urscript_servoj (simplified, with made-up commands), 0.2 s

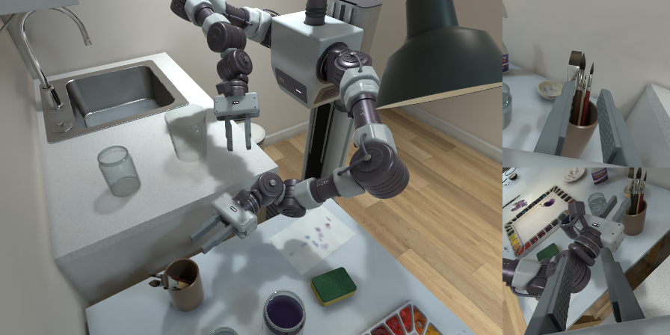R joints 117 -1 -100 104 -32 -18 -38, 481 270 1066, 37 75 -55, 86 -51 -11, 34. L joints 78 60 -121 107 61 -55 -116, 661 394 956, 97 25 -4, 25 -97 4, 28. Torso joints 640. Camera 745 780 1522, -37 -64 -67, -86 51 -1
right: servoj([2.0342, -0.0139, -1.7538, 1.8125, -0.5631, -0.3072, -0.6686])
right: rq_move(173)
left: servoj([1.3565, 1.0451, -2.1096, 1.8720, 1.0690, -0.9545, -2.0246])
left: rq_move(186)
set_torso([0.640])

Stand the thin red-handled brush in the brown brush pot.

right: servoj([2.0307, -0.0130, -1.7563, 1.8123, -0.5607, -0.3092, -0.6715])
left: servoj([1.2986, 1.1411, -2.0868, 2.0138, 1.2096, -0.9119, -2.1958])
set_torso([0.641])
